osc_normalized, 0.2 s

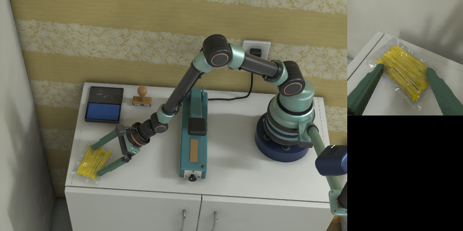R 561 131 820, 75 18 -63, 31 -95 10, 78. Camera 355 1070 2274, 0 -61 -79, -100 -5 4

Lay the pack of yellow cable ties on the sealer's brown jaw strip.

[0.000, 0.000, 0.000, 0.000, 0.000, 0.000, -0.96]
